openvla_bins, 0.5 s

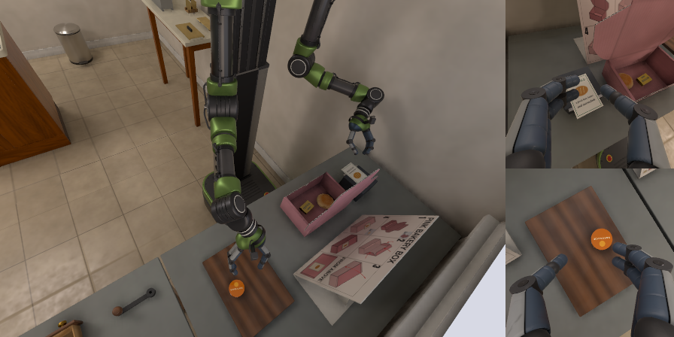R -16 311 739, -9 91 40, -97 1 -24, 65, tips 0 -42 145, 12 41 147, -12 41 146. L 462 -75 993, 7 100 -1, -98 6 -18, 30, tips 0 24 145, 12 -23 146, -12 -23 146. Base. Camera 887, 11 -59 -80

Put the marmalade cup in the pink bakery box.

115 146 128 126 132 133 132 128 128 128 128 128 128 128 128 128 128 128 128 128 128 128 62 128 128 128 128 128 128 128 128 128 128 128 128
